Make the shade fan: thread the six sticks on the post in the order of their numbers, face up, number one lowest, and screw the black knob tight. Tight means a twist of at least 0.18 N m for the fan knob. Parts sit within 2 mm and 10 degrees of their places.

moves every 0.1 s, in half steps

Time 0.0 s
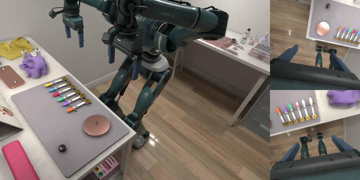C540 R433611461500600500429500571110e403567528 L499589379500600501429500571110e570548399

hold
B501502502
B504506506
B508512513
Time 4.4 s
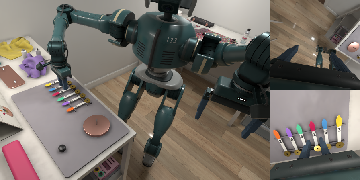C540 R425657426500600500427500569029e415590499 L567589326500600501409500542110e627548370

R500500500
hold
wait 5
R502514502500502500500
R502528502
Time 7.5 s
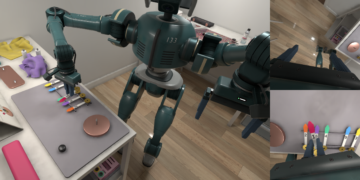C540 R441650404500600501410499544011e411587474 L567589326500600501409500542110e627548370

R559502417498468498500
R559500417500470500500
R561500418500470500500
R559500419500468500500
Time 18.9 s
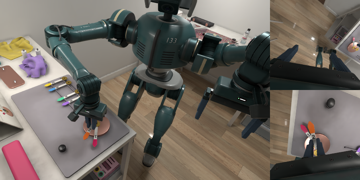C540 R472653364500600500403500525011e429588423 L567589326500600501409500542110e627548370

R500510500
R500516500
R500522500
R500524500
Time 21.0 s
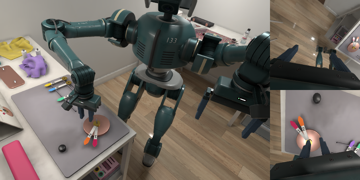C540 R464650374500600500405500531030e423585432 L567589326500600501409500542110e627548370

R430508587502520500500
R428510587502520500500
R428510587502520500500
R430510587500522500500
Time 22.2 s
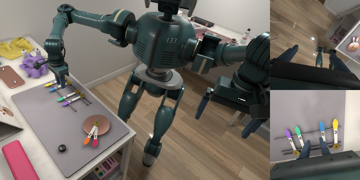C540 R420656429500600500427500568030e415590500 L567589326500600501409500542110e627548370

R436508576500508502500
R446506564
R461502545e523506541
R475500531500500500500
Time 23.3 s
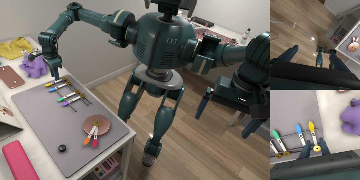C540 R409657443500600500428499570030e423591515 L567589326500600501409500542110e627549370

hold
R502500500
hold
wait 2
R502514500
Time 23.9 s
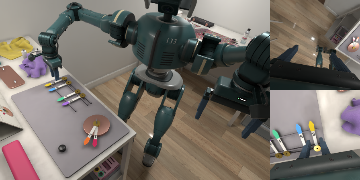C540 R409657443500600500428499570030e423591515 L567589326500600501409500542110e627549370

R504530499
R504534499
R502528500
hold
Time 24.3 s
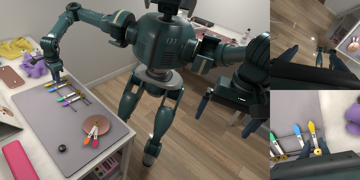C540 R410662443500600501428499570030e422591514 L567589326500600501409500542110e627549370

R500506500
hold
R500500502500500500470
hold
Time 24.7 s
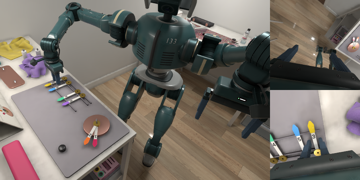C540 R410663443500600500428499570021e422591514 L567589326500600501409500542110e627549370

hold
hold
hold
hold
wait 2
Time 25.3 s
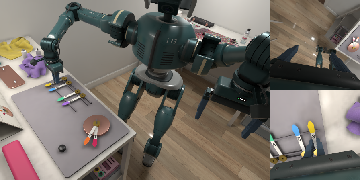C540 R410663443500600500428499570011e422591514 L567589326500600501409500542110e627549370

R500478500
R501454496
R513438480
R528438461500498500500
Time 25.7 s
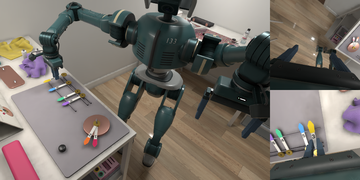C540 R411654440499600500428500570011e422591514 L567589326500600501409500542110e627549370

R542458438500494500500
R552484424500494500500
R559500417502494498500e462492411
R558502415500494498500e465486404 Le502494500
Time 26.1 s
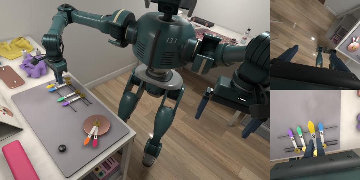C540 R420650427500600501426499567011e416590500 L567589326500600501409500542110e627549370

R558502413500494500500
R556500415500494500500
R558502415
R558500415498496500500
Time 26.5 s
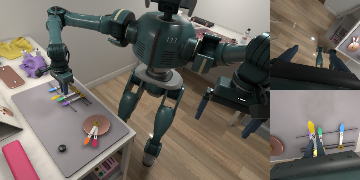C540 R434651406500600501423499564011e411588479 L567589326500600501409500542110e627548370

R558500415498494500500
R556500415498494500500
R556502415500494498500e517490398
R556502415500494500500e525492396
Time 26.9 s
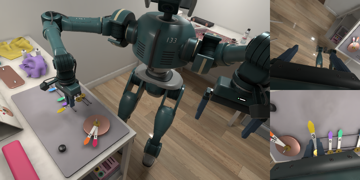C540 R446651388500600501420500560011e412587457 L567589326500600501409500542110e627548370

R558500415500494500500
R558500415498494500500
R555500418498494498500
R552500424
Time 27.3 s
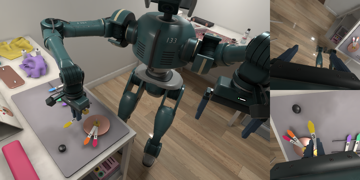C540 R457651371500600501418500557011e420587437 L567589326500600501409500542110e627548370

R540500440500498500500
R527500459
R513500480
R505500493
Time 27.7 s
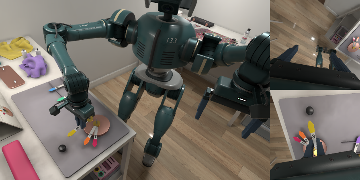C540 R462651363500600501418499557011e426587427 L567589326500600501409500542110e627548370

hold
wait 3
R498500502
hold
R498500500
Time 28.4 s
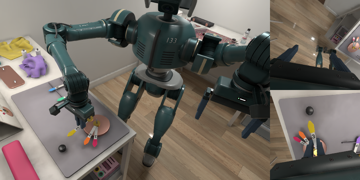C540 R462651363500600500418500557011e426587427 L567589326500600501409500542110e627548370

hold
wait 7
R519500507
R537502514
R539504514
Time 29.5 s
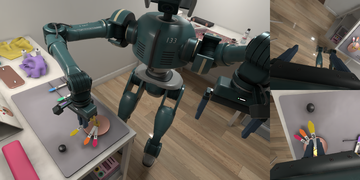C540 R466651364500600500418500557011e426587427 L567589326500600501409500542110e627548370

R524506508
R511506504
R502506502
R500508500
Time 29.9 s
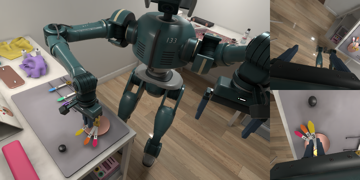C540 R469652366500600500418500557011e427588426 L567589326500600501409500542110e627548370

R500510500
R500514500
R500518500
R500522500
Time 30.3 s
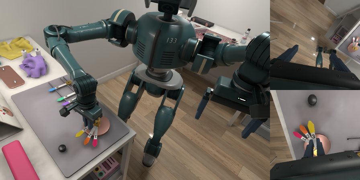C540 R469655366500600501418499557011e427589426 L567589326500600501409500542110e627548370

R500522500
R500518500
R500514500
hold
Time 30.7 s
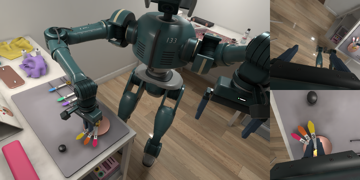C540 R469659366500600500418500557011e427591426 L567589326500600501409500542110e627548370

hold
R500500500
hold
R500500500500500500510
R500500500500500500509
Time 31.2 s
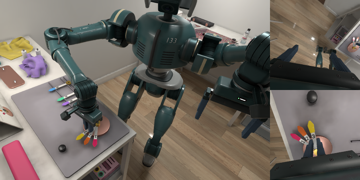C540 R469660366500600500418500557017e427591426 L567589326500600501409500542110e627548370

hold
hold
R500496500500500500510
R500480500
